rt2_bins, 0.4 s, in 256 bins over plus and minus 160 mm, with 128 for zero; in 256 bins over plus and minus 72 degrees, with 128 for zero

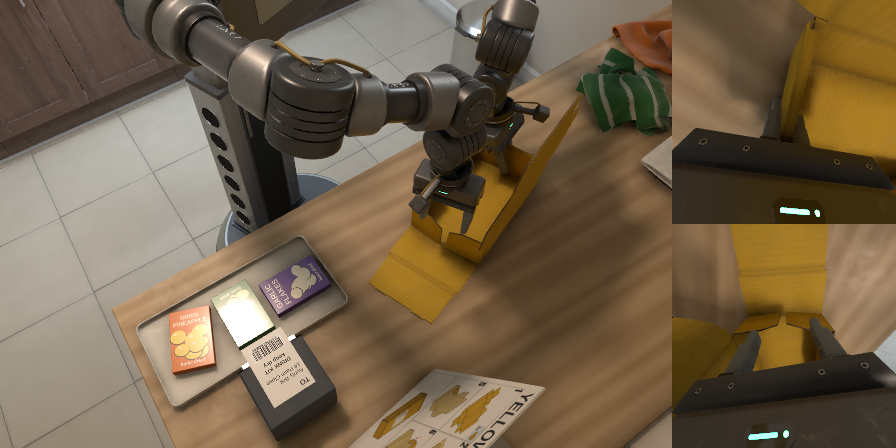R 562 -128 965, 4 0 -100, -98 -17 -4, 69. L 572 121 881, 36 1 -93, 1 -100 0, 9. Base. Camera 789 -677 1825, -37 41 -83, 79 61 -5

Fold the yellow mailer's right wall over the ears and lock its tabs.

0 127 77 114 118 115 191 110 128 128 128 128 128 128 238 128 128 128
